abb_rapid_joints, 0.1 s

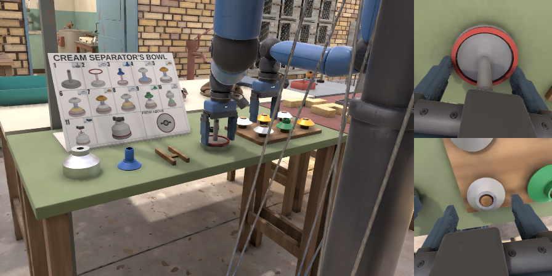R joints -7 -7 101 0 -94 7, 390 -180 84, 0 0 -100, 0 -100 0, 84. L joints -34 5 78 0 -83 34, 396 4 32, 0 0 -100, 0 -100 0, 92. Torso joints 845. Base. Camera -408 623 379, 77 -55 -33, -56 -82 6
T_ROB_R: MoveAbsJ [-6.7,-7.0,100.5,-0.2,-93.6,6.6], vmax, fine, tool0;
T_ROB_R: g_MoveTo 84.0;
T_ROB_L: MoveAbsJ [-33.6,5.3,77.6,0.3,-83.0,33.6], vmax, fine, tool0;
T_ROB_L: g_MoveTo 92.2;
Set_torso [845.0];
Set_base [0.0,0.0,0.0];

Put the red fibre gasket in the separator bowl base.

T_ROB_L: MoveAbsJ [-33.6,5.4,77.1,0.3,-82.7,33.6], vmax, fine, tool0;
T_ROB_L: g_MoveTo 94.0;
Set_base [0.0,0.2,0.0];
